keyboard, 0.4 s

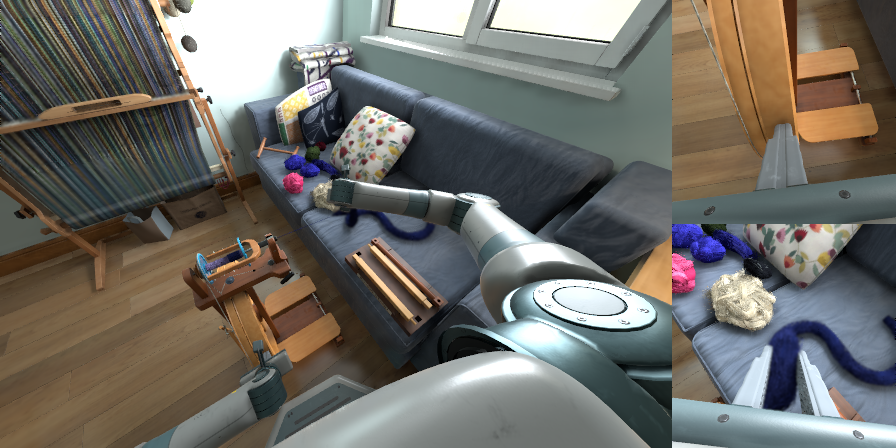R 56 600 674, 14 73 66, 98 0 -20, 31. L -226 835 181, -29 84 45, 85 0 53, 0. Base. Head -26 47. Camera 1303, 0 73 68, 100 0 0

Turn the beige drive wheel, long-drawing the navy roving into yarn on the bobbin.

R> d6 w4 x4 L> d35 f30 s54 k5 l3
